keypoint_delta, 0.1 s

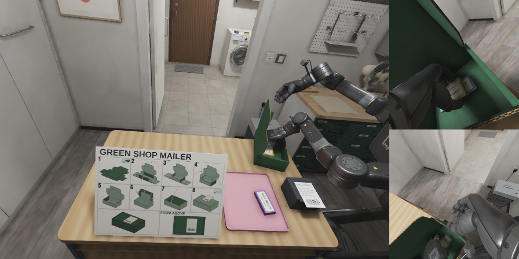R 500 452 914, -54 75 -38, -20 33 92, 22, tips 15 29 125, 21 65 125, 4 65 125, -13 66 122, -28 68 110. L 469 674 780, -2 99 -10, 97 -1 -25, 50, tips 15 -12 124, 21 -77 125, 5 -77 125, -12 -77 122, -27 -73 109. Base. Camera 1564, 6 61 79, 99 -10 0

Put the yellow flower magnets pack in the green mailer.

R500500500499501504501498496t500500500i500499500m500500500r500500500l500500500 L500500500505500499496500501t500501500i500499500m500499500r500499500l500499500 B500500500
